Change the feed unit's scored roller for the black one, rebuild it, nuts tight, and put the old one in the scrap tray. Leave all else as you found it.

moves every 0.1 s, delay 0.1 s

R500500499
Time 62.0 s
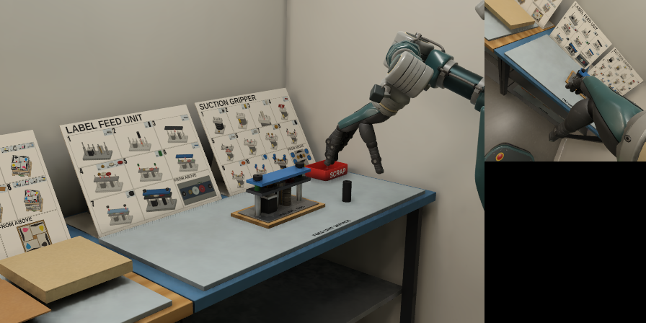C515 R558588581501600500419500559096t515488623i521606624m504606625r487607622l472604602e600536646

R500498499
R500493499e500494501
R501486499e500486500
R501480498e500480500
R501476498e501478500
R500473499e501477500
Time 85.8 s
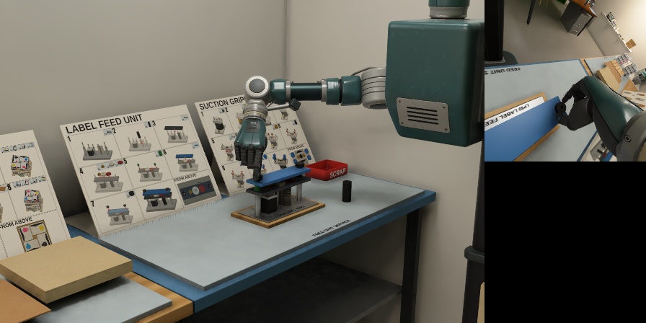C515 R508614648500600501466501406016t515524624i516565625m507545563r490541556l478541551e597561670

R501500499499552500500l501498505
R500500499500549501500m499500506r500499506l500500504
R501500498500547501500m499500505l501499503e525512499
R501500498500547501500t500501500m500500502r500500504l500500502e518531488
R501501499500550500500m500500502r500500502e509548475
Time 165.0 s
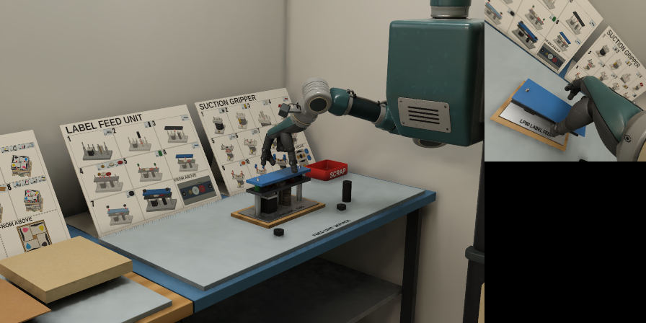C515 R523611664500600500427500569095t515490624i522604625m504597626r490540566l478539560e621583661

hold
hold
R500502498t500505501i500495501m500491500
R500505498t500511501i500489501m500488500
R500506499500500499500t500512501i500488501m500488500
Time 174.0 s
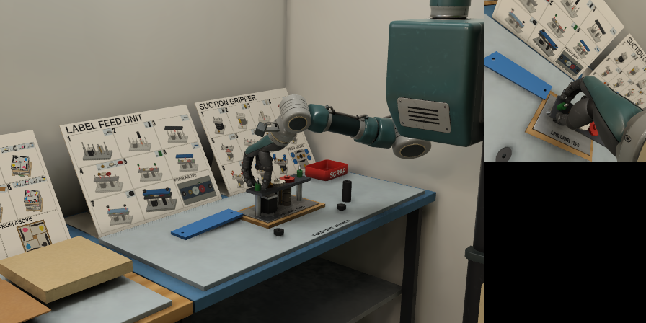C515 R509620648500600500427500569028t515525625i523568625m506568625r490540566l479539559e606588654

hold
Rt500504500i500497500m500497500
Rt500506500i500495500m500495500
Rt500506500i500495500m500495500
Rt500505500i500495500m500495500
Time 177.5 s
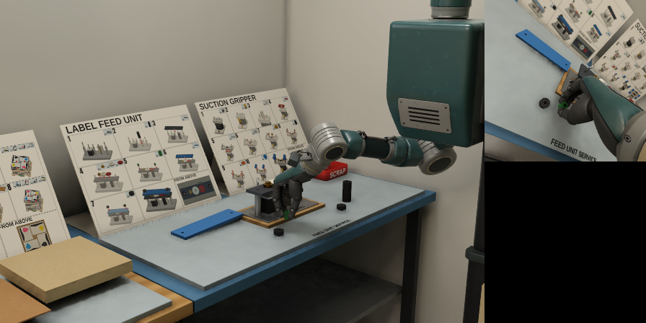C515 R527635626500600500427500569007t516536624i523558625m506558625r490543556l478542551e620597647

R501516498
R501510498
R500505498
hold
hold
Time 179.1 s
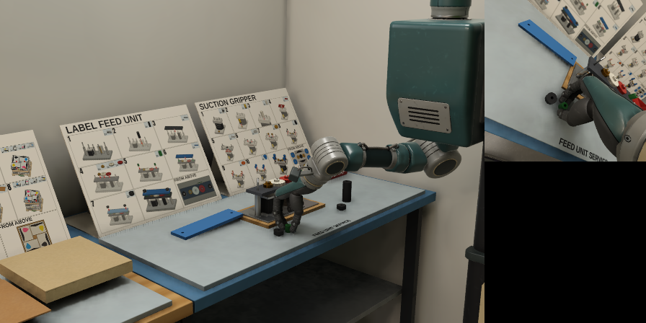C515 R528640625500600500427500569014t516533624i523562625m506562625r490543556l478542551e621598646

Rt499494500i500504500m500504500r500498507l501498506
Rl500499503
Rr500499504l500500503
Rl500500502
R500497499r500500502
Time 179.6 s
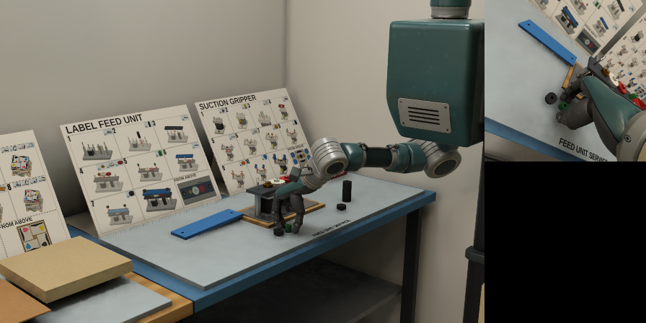C515 R528640625500600500427500569027t515526624i523567625m506568625r490540564l478540557e621598646

R500492499r500500502l501499502
R500483501
R501473503
R503465510
R505459521e502484520
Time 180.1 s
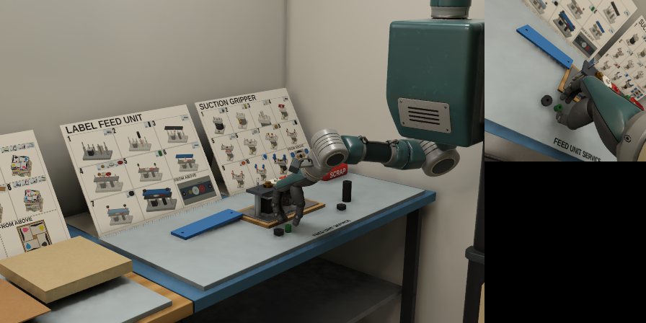C515 R528634626500600500427500569027t515525624i523567625m506568625r490540566l479539559e620597647

R507460533e507478525
R509465541e514476526
R510472546500500500500
R510477549
R511481551
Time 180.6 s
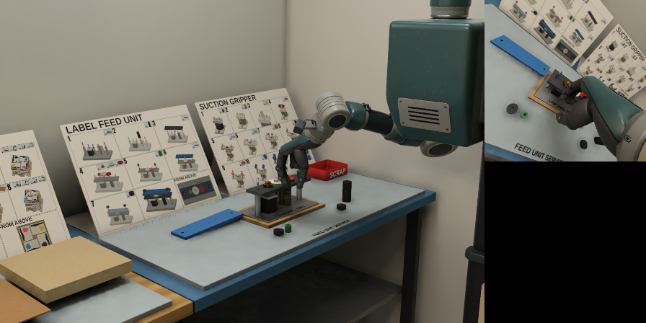C515 R532614647500600500427500569027t515525624i523567625m506568625r490540566l479539559e627584660

R511484552
R510487551
R510492548
R508499538e517486507
R506506525501500501500e512491504
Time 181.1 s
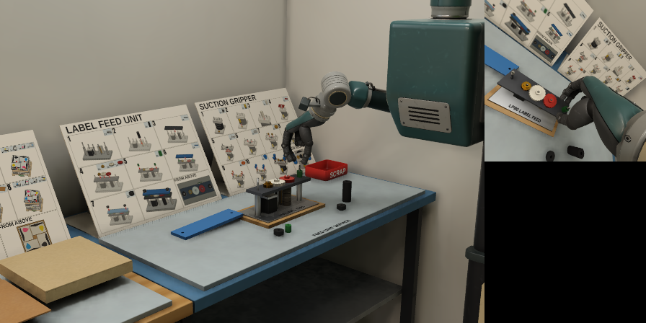C515 R536609672500600499427501569027t515525624i523567625m506568625r490540566l479539559e635576666

R503507512
R501504503
hold
R500500498
hold
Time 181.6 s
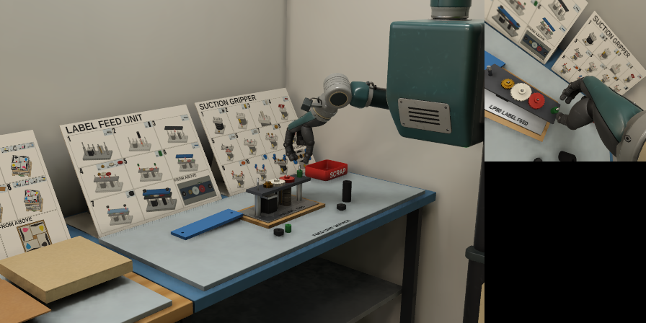C515 R538611679500600500427500569027t515525624i523567625m506568625r490540566l479539559e639574667

hold
hold
R501503498
R501508498
R501514498
R501517498500500499500
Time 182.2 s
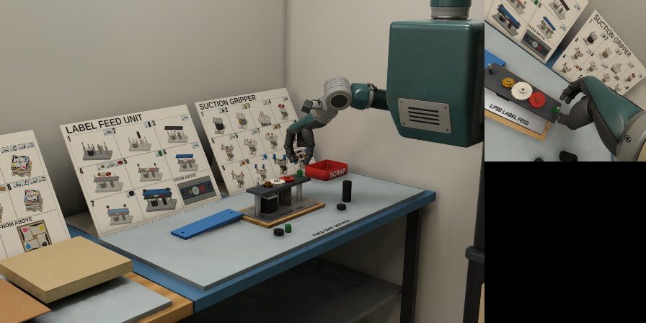C515 R538613679499600500427500569027t515525624i523567625m506568625r490540566l479539559e639575666

R500517498
R500514499
R500509499
R500505499
hold
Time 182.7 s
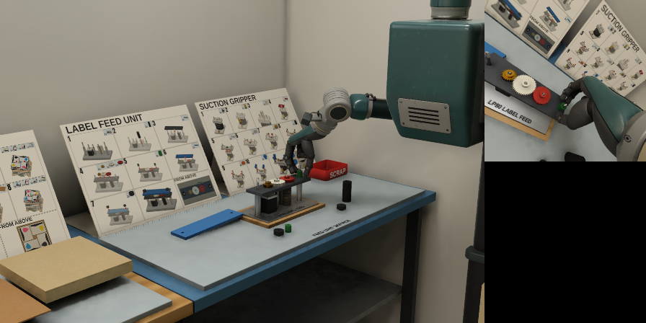C515 R538620679500600500427500569027t515525624i523567625m506568625r490540566l479539559e640577665

hold
Rt500503500i500498500m500497500
Rt500505500i500496500m500495500
Rt500505500m500495500
Rt500505500i500496500m500495500
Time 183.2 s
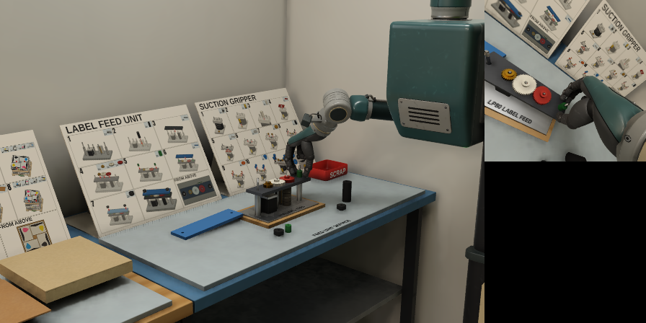C515 R538621679500600500427500569023t515528624i523565625m506565625r490540566l479539559e640577664

Rt500504500i500496500m500495500
Rt500505500i500496500m500495500
Rt500505500i500496500m500495500
Rt500500499i500496500m500499500
Rt500499499i500495500
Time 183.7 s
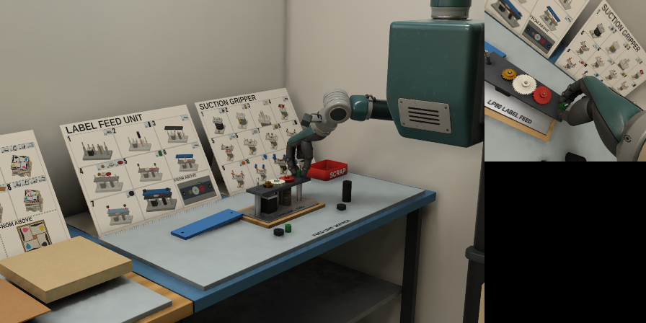C515 R538621679500600500427500569011t515534625i524560625m506559626r490540566l479539559e640577664

Rt500507498i500499499m500496498
Rt501514497i499498499m500494498r500500497l500500498
Rt501512498i499499499m500495498
Rt501510497i499496498m500494497r500500497l501500497
Rt500510497i499495498r500500497
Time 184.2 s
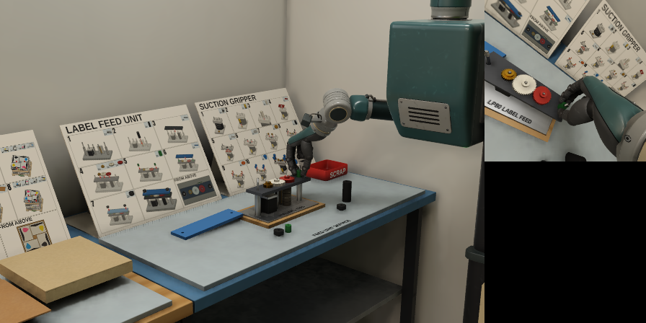C515 R538621679500600500427500569008t516535625i523559626m506558626r491540563l479539557e640577665

Rl501501498
R500499498t499511497r500500497l500500498
Rr500500497l500500498
R500498498t500512496l500500498
R500494499i499494498r499501497l500501498
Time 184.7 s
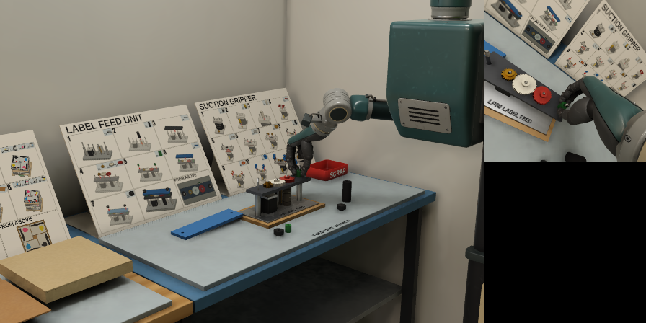C515 R538621679500600500427500569008t516535625i523559625m506557625r491540559l479539554e640577665

R500489499l500501498
R500485498t499512496m500494497
R500483498r500501499l500501499
R500482498r500502499
R500483498m499493497l500501499
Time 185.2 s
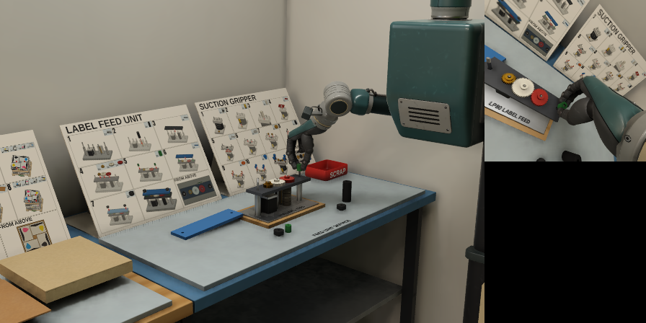C515 R538615679500600500427500569007t516536624i524559625m507557625r490541557l478541552e639575666

R505487493t499513496i499493498
R510493488r500501499
R518503481t499513495
R523511475t499513495
R527518470
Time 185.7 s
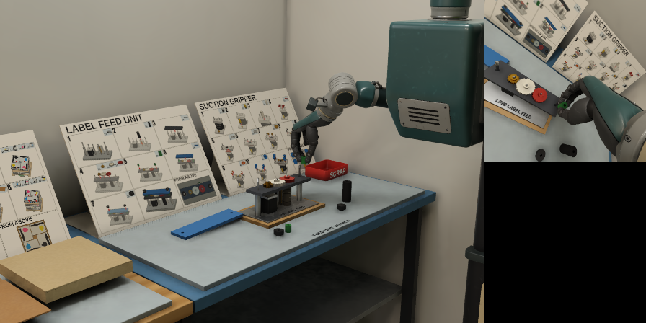C515 R544611674500600500427500569006t516537624i524558625m506557625r490543556l478542551e646574665

R528523469e529497490
R526530471e527498489
R522535476
R516539482
R510538489
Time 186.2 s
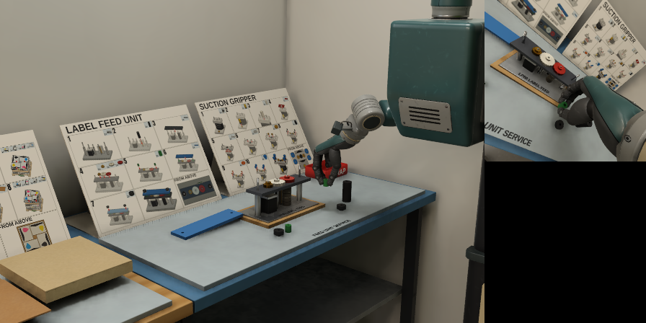C515 R556624661500600500428500569006t516537624i524558625m506557625r490543555l478542551e656574660

R505533493
R502525496
R501516498
R500510499
R500505499
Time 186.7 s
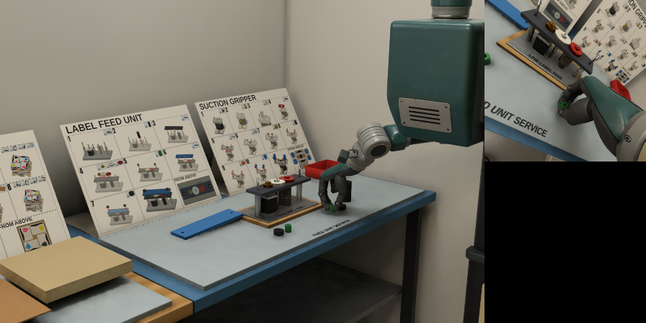C515 R559640658500600500427500569006t516537624i524558625m506557625r490543555l478542551e659579655

Rt498512496
hold
hold
hold
Rt499506498i499497499m500496499
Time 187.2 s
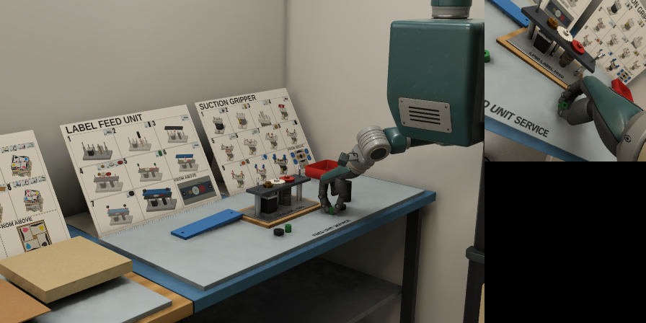C515 R559640658500600500427500569006t516536624i524558625m506557625r490543555l478542551e659579655

Rt501500500i500500501m500499500
Rt500499500i500501500m500501500
Rt500499500i500502500m500502500
Rt499499499i500502499m500503499
Rt499498500i500503500m500503500
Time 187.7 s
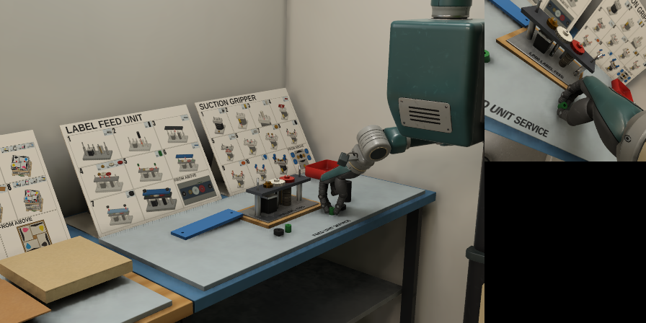C515 R559640658500600500427500569011t516534624i524560625m506559626r490543555l478542551e659579655

Rt499492500i500508500m500509500r500499504l500499503
Ri500507500
Rm500505500r500498507l501498506
Rr500499504l500499504
Rm501500500l500500503
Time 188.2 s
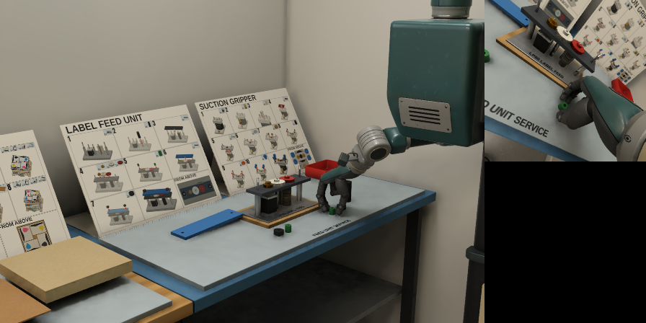C515 R559640658500600500427500569026t515527624i524568625m506568626r490541560l478540554e659579655

Rr500500502l500500502
R500497499r500499503
R500492499r500500502
R499483499r500500502l501500501
R497472499
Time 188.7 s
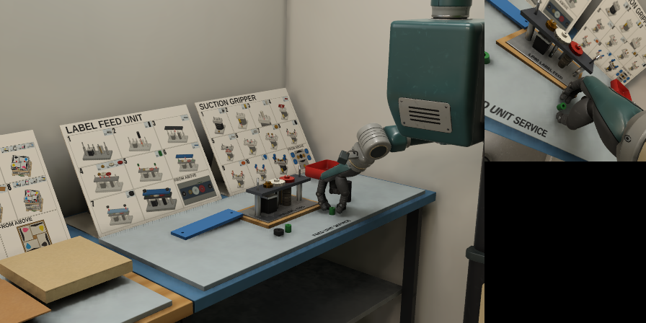C515 R559637658500600500428500569027t515526624i524568625m507568625r490540565l478540558e659578656

R490463502e492490512
R479457507l500499501e481494515
R467459512e468501515
R458466516
R454475517
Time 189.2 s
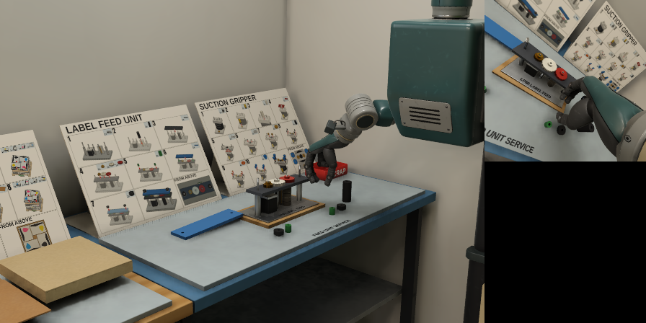C515 R546618663500600500427500569027t515526624i524568625m507568625r490540566l479539560e646577662

R454483517
R462491514501500501500
R474499510
R486503505
hold
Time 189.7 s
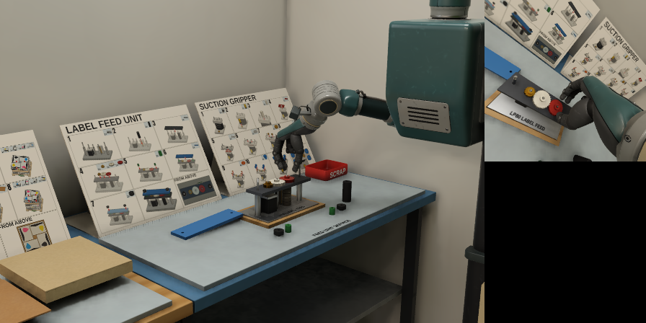C515 R529614670500600500427500569027t515526624i524568625m507568625r490540566l479539560e629580664

R499500499
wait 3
Rt500498501i500502501m500499499
Rt500491502i499511503m499492494
Rt500478502i497524502m498481478
Rt500469499i493531498m499479463
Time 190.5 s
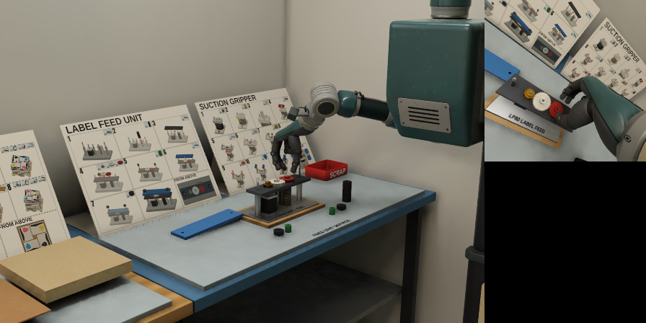C515 R529615670500600500427499569034t515521626i524576628m506562621r490540566l479539560e629580663

Rt500471497i493525496m501488461
Ri494514496m501496474
hold
Rm500498495
hold
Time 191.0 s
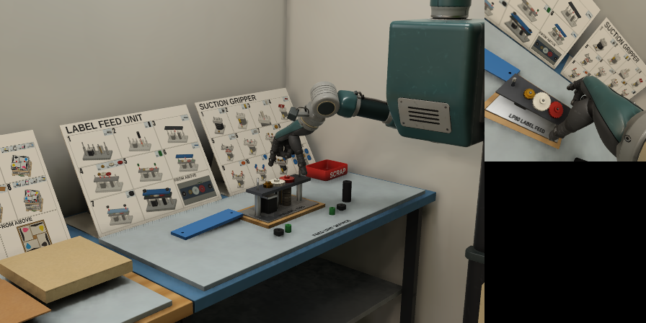C515 R529615670500600500427499569071t515488623i515604624m506545576r490540566l479539560e629580663

hold
hold
R500501499t500510502i500495501
R500503499t500515502i500489501
R500504498t500515499i500489500
R500503498t500510495
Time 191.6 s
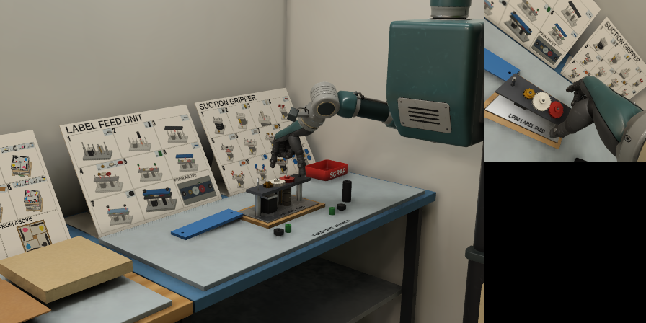C515 R529615670500600500427499569054t515499625i515594627m506543574r490540566l479539560e629581663

R500503498t500509488i500493490
R500503499t501511484i501489483
R501503499t501508490i501491489
R501503499t499503500i500496497m501500499r500500499l500501499
R501503498t500501497i500500497m501500500r499500500l500501500
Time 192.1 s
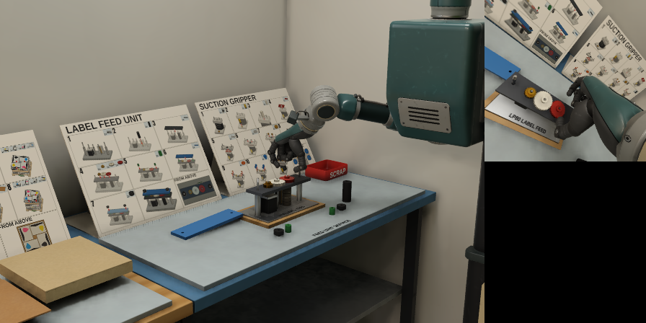C515 R529617670500600500427499569032t516515610i516579611m506543574r490540566l479539560e629581663

R500503498t500500499i500500499
R500503498t500503498i500497499m500500498r500500499l501500499
R500504499t500500498i500499497m499500500r501500500l501499500
R500508499t500501499i500499499
R500513499t500503499i500498499m500500499r500500498l500500499
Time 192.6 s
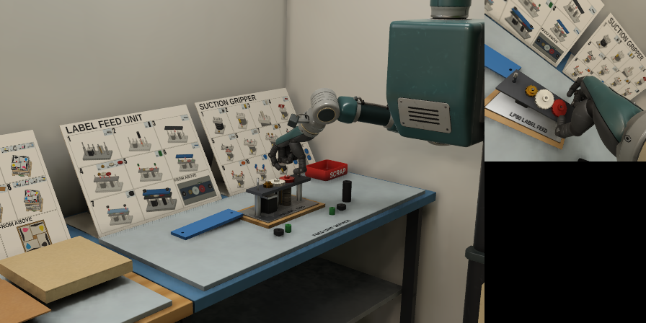C515 R529619670500600500427499569028t516517608i516577609m506543573r490540565l479539559e630582662

R500514499t500499500i500502500m500500501r500500501l500500501
R500512499t500501500i500499499m500501500r499500500l500501500
R500507498t500498499i500502498m500500501r500500501l500500501
R500503498
R500501498500500500500
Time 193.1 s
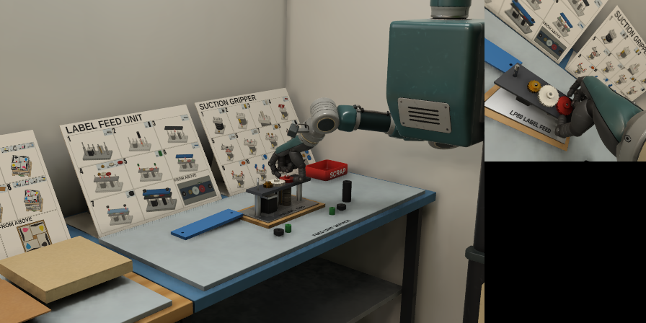C515 R529625670500600500427500569029t516517607i516577608m506543574r490540566l479539559e630584661

R500500499
Rt500502500i500497501
Rt501505500i501495501
hold
Rt501504500i501495500
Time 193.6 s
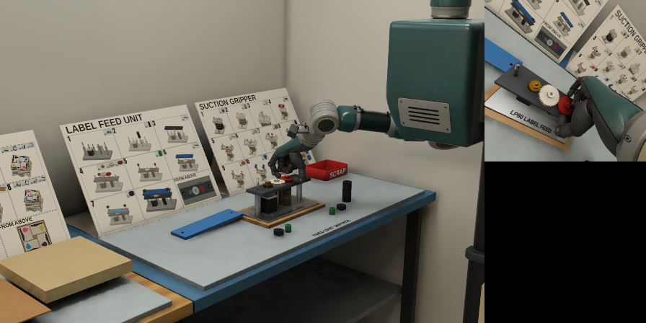C515 R529626670500600500427500569025t516519607i516575608m506543574r490540566l479539560e630584661

Rt500501500i500495500
Rt500497500i500497500
Rt500500499i500498499
Rt500504499i501497498m500500497r500500498l500500498
Rt500506498i501495497r500500497l501500497
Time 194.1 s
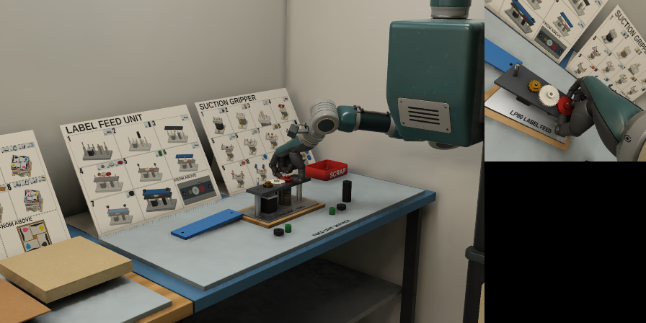C515 R529625670500600500427500569024t516519607i517571608m506543574r490540566l479539560e630584661

Rt500505499i501495498m500500497
Rt501506499i501493499m500500497r500500497l501501497
Rm500500497r500500497
Ri501493498m500500497l500500498
Rt500506498m500500497r500500497l500500498
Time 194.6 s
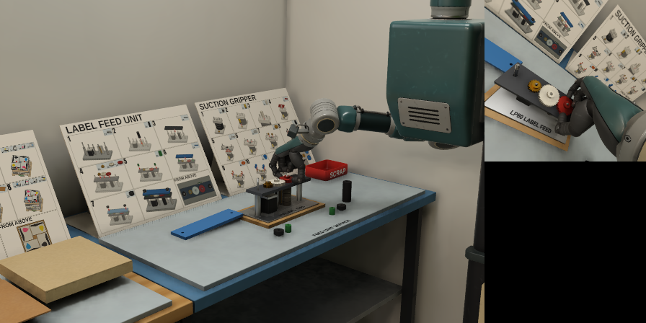C515 R529626670500600500427500569021t517521607i517570608m506543569r491540561l479540555e630584661

R500495498
R500491498m500500497r500501497l500501498e499494505
R500486499
R501485498
R506486493m500501498r499501499l500501499
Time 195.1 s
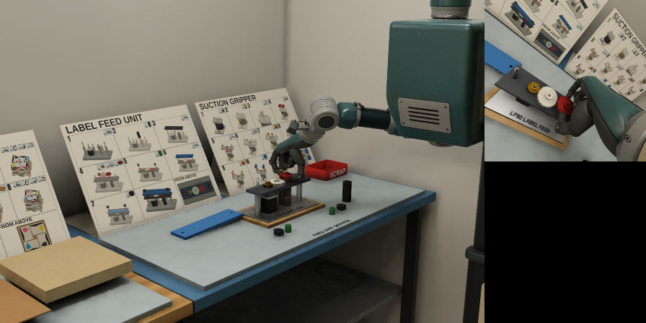C515 R529622670500600500427500569020t517522607i517570608m506543565r491541557l479541552e630582662

R513489487
R523501479
R531513473m500501499r500501499l500501499
R535525470
R534531471
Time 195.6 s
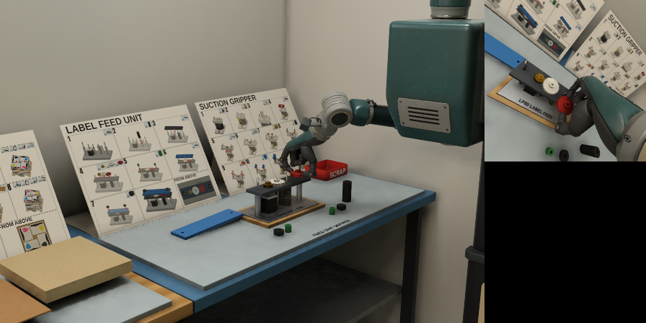C515 R538621662500600500427499569021t517522607i517570608m506545563r490542557l478542551e638582661

R529538475
R522541480e521504487
R513538488500500499500
R506530494
R501520497
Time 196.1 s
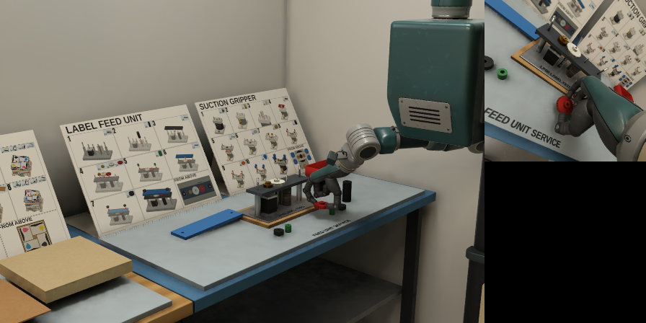C515 R551639652500600500427500569021t517522607i517570608m506545562r490542556l478542551e651585654

R500511499
R500504499
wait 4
Rt500503499i501496499
R500499499t500501500i500499500
R500498499t500499500i500501500
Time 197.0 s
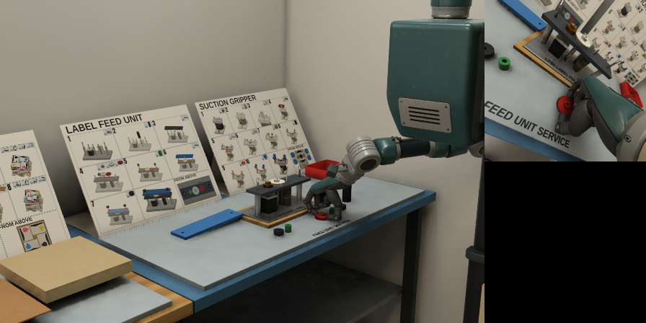C515 R552645651500600500427500569021t517522607i517571608m506545562r490542556l478542551e651586652

R500497499t500498500i500501500
R500495499t500497500i500502500
R500490499t498497500i500502500
R498479499t499495500i499506499m500499504r500500503l501498502
R494468500t499498500i499503500m500498507r500499504l500499502
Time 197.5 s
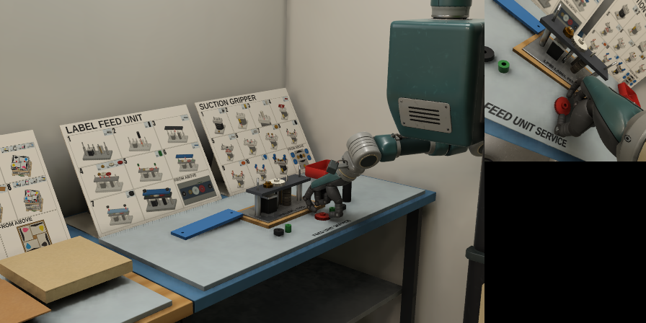C515 R552642651500600500427500569027t516518607i517574608m506545562r490542556l478542551e651586653

R484459504t500498501i499504500m500499508r500498507l500499504
R474456509m500500506l500499503e473495515
R463461513t500499500i500501500m500500505r500500504l501497504e461498515
R456470516r500500502l501498503e455500511
R453478516r500500502l501500504e454501507
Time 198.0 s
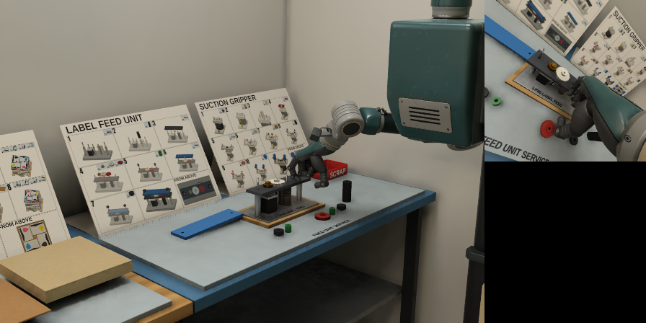C515 R537621657500600500427500569031t516515607i516579608m506543573r490541564l479538557e635584660

R456484515500501501500r500500502l500500502e458500505
R468494511
R480502507l500500501
R491503503
R497501500
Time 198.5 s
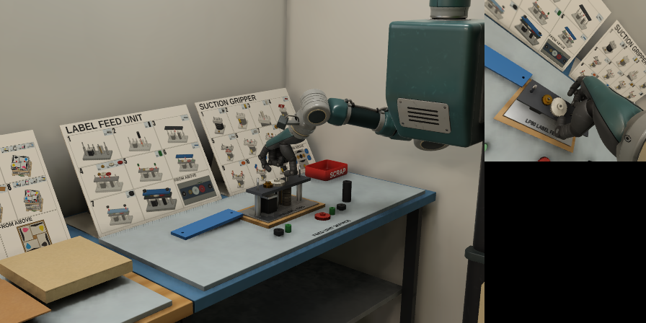C515 R522619662500600500428500569031t516515607i516578608m506543574r490540566l479539560e621585660

hold
hold
hold
R500504498500499500500
R501508497
R501510498
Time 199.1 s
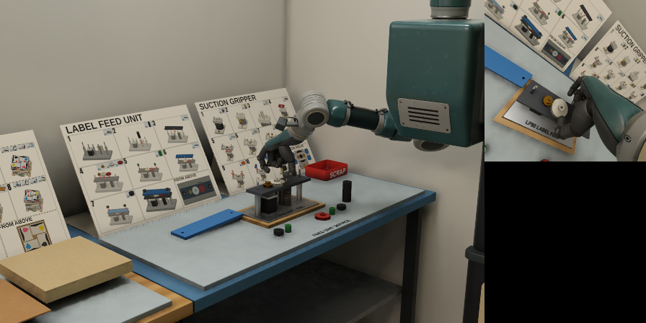C515 R521620662500600500427500569031t516515607i516578608m506543574r490541566l479539560e621585660

R500511498
R500510498
R500508498
R500505499
R500503499
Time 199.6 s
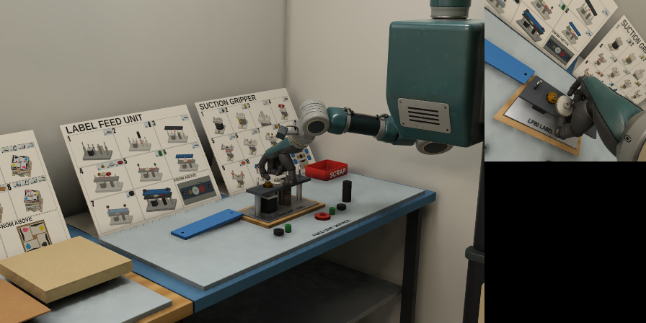C515 R522625662500600500427500569031t516515607i516578608m506543574r490541566l479539560e622587659

hold
hold
Rt500505499i500495499
hold
Ri500500499
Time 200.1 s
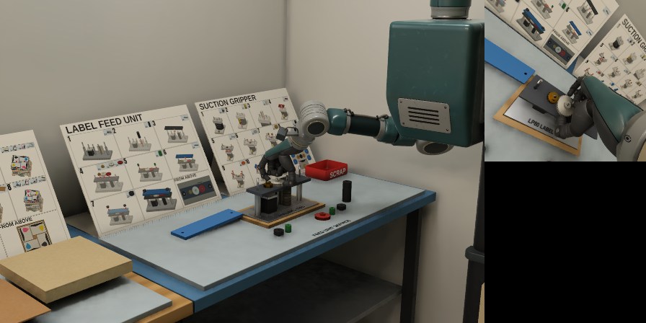C515 R521626662500600500427500569027t516518606i516577608m506543574r490541566l479539560e622587658

Rt500500499i500499499
Rt500502500i500497499m500500499r500500499l500500499
Rt501504499i501494499m500500497r500500497l501500497
Rt501506499i501494499
Rm500500497r500500497l501501497
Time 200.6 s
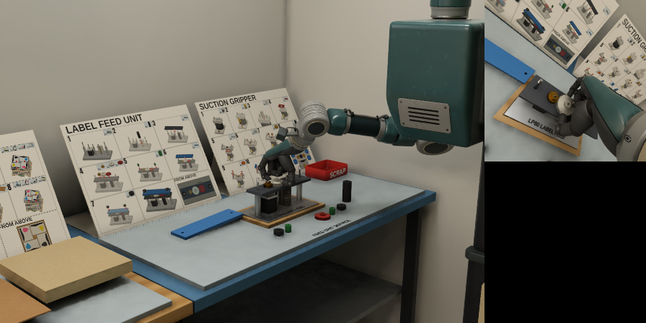C515 R522626662500600500427500569024t517520606i517574607m506543571r490541564l479539557e622587658

Rt500506499i501495499m500500497r500500497l501500497
Rm500500497r500500497
Ri501494499m500500497r500500497l500500498
Rm500500497r500500497l500500498
Rm500500497l500500498
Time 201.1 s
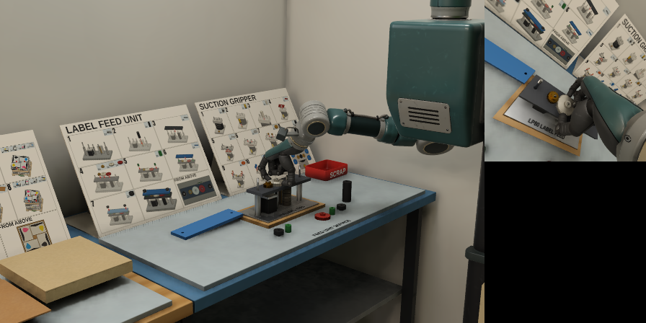C515 R522626662500600500427500569023t516520606i517574607m506543567r490540559l479539554e622587658

R500497499m500500497r500501498l500501498
R500493499
R500488499m500501498r499501498
R500485498
R503485495m500501499r499501499l500501499
